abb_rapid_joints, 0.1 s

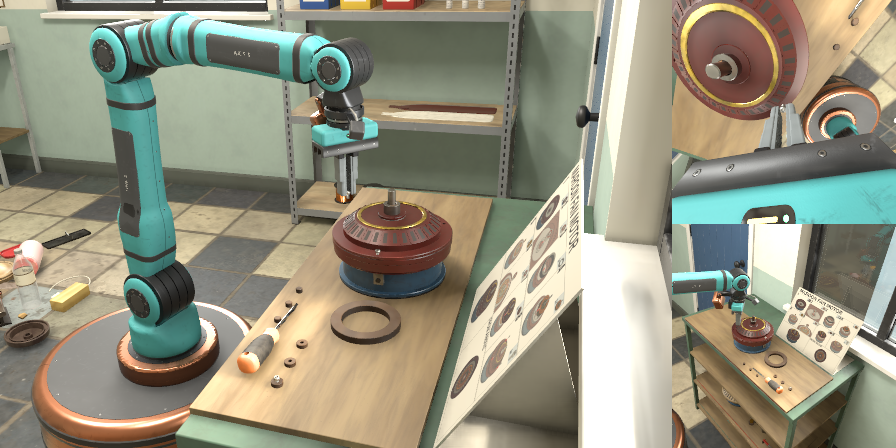R joints 21 -3 96 0 86 -150, 594 -203 172, 0 0 -100, -78 -63 0, 8. Base. Camera 832 -1323 620, -21 89 -41, 98 21 -4
MoveAbsJ [20.8,-2.6,96.1,-0.2,86.4,-149.5], vmax, fine, tool0;
g_MoveTo 8.0;
Set_base [0.0,0.0,0.0];

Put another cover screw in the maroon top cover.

MoveAbsJ [17.7,-3.4,99.2,-0.2,84.1,-157.5], vmax, fine, tool0;
g_MoveTo 6.0;
Set_base [-0.1,0.1,0.0];
